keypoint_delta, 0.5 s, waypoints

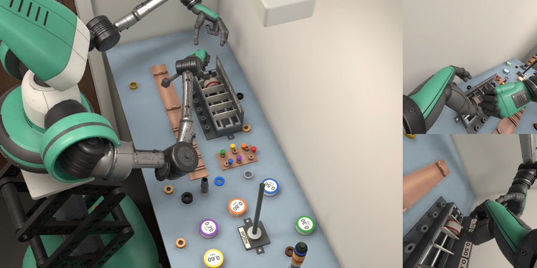R 9 1419 1324, 50 85 18, -30 -3 95, 15, tips 15 26 124, 16 69 126, 6 43 70, -10 41 62, -22 39 57. L 26 1339 1397, -3 65 -76, -100 0 4, 75, tips 15 -2 125, 24 -91 126, 6 -92 126, -10 -40 66, -21 -39 59. Base. Camera 1540, 0 80 60, 100 0 0

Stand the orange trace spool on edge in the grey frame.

R498497499503501492498501509t500491502i500511502m499500513r500500504l501500502 L500500500496500500505500500t500500500i500499500m500500500r500500499l500500500 B500500500
